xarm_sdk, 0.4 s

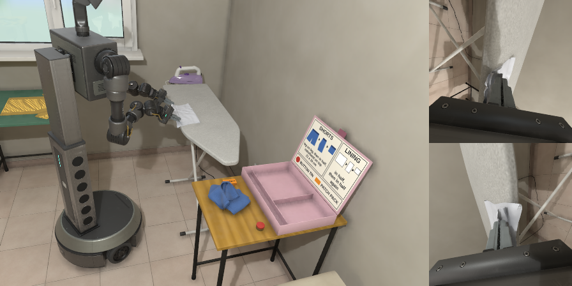R 503 -209 111, 83 -27 -49, -47 15 -87, 2. L 614 -8 111, 74 -46 -49, 42 -26 87, 2. Base. Camera -648 -1543 1049, 64 56 -53, 70 -71 9
right.set_servo_cartesian([503.0, -209.1, 111.2, -119.4, -0.2, -107.8])
right.set_gripper_position(16)
left.set_servo_cartesian([614.3, -7.5, 110.9, 119.5, -0.1, 58.2])
left.set_gripper_position(16)
base.move(0.0, 0.0, 0.0)

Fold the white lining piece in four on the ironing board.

right.set_servo_cartesian([520.5, -218.6, 99.2, -125.1, -0.1, -107.8])
right.set_gripper_position(1)
left.set_servo_cartesian([637.4, -19.7, 99.0, 125.2, 0.1, 58.3])
left.set_gripper_position(0)
